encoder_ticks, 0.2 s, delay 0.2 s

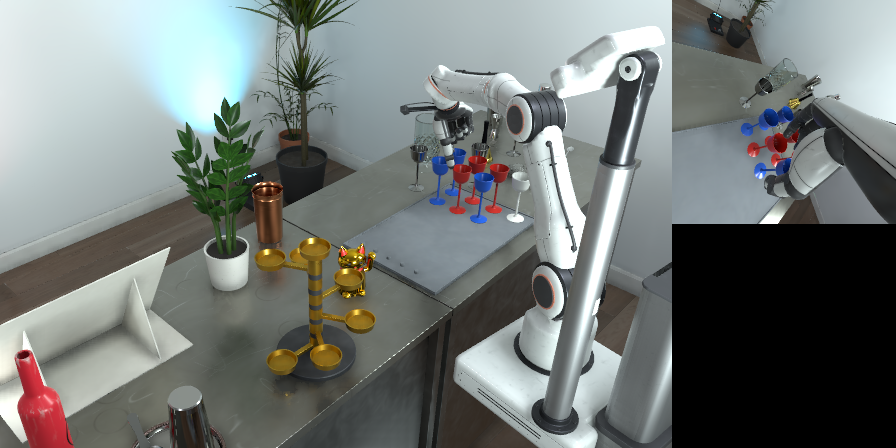R joints 18 28 78 -51 61 23, 691 -312 235, -20 -15 -97, 69 -73 -3, 55, tips 22 14 176, 21 119 178, 9 62 105, -14 57 94, -31 56 84. Torso joints 585. Base. Camera -532 1072 1115, 67 -52 -53, -61 -79 0
2257,2363,2934,1467,2741,2312,55,22,14,176,21,119,178,9,62,105,-14,57,94,-31,56,84,585,0,0,2048

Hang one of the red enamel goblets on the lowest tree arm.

2318,2456,2839,1491,2698,2269,41,22,21,176,22,112,178,9,62,105,-14,57,92,-30,56,83,585,0,0,2048
